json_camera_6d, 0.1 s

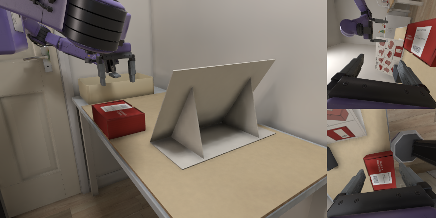R -156 -99 740, 2 95 32, -86 18 -48, 94. L -217 -198 962, 51 31 -80, 8 91 40, 94. Base. Camera 1112, -2 -95 -31
{"right": {"position": [-0.156, -0.099, 0.740], "rotation": [0.512, 0.259, -0.819, -0.859, 0.180, -0.479], "gripper": 0.094}, "left": {"position": [-0.217, -0.198, 0.962], "rotation": [-0.855, 0.273, -0.440, 0.085, 0.912, 0.401], "gripper": 0.094}, "base": [0.000, 0.000, 0.000]}

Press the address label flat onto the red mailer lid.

{"done": true}
